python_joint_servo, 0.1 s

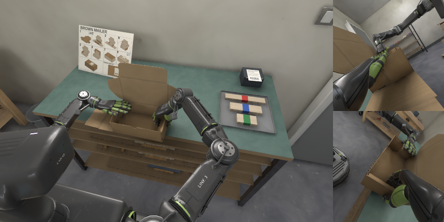R joints 88 32 -84 72 111 -73 -50, 545 -116 839, -2 -9 -100, 5 99 -10, 35, tips 15 29 124, 22 78 125, 4 80 124, -12 80 121, -28 80 109. L joints 56 27 -36 49 120 -91 -80, 547 135 815, -11 -63 -77, 0 77 -63, 27, tips 50 -105 75, 26 -141 100, 5 -153 101, -18 -145 97, -40 -123 84. Torso joints 277. Base. Camera -10 -272 1564, 66 17 -73, 23 -97 -2
right.servo_j([1.529, 0.565, -1.465, 1.259, 1.933, -1.280, -0.877])
right.gripper.move(0.035)
right.move_thumb(0.015, 0.029, 0.124)
right.move_index(0.022, 0.078, 0.125)
right.move_middle(0.004, 0.080, 0.124)
right.move_ring(-0.012, 0.080, 0.121)
right.move_little(-0.028, 0.080, 0.109)
left.servo_j([0.986, 0.469, -0.620, 0.857, 2.098, -1.581, -1.403])
left.gripper.move(0.027)
left.move_thumb(0.050, -0.105, 0.075)
left.move_index(0.026, -0.141, 0.100)
left.move_middle(0.005, -0.153, 0.101)
left.move_ring(-0.018, -0.145, 0.097)
left.move_little(-0.040, -0.123, 0.084)
torso.move(0.277)
base.move(0.000, 0.000, 0.000)

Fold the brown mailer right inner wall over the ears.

right.servo_j([1.529, 0.557, -1.464, 1.251, 1.935, -1.284, -0.884])
right.gripper.move(0.031)
right.move_thumb(0.015, 0.027, 0.124)
right.move_index(0.021, 0.079, 0.125)
right.move_middle(0.004, 0.076, 0.125)
right.move_ring(-0.012, 0.075, 0.121)
right.move_little(-0.028, 0.074, 0.109)
left.servo_j([0.980, 0.464, -0.627, 0.845, 2.090, -1.583, -1.401])
left.gripper.move(0.030)
left.move_thumb(0.056, -0.102, 0.076)
left.move_index(0.027, -0.143, 0.097)
left.move_middle(0.005, -0.154, 0.101)
left.move_little(-0.041, -0.121, 0.087)
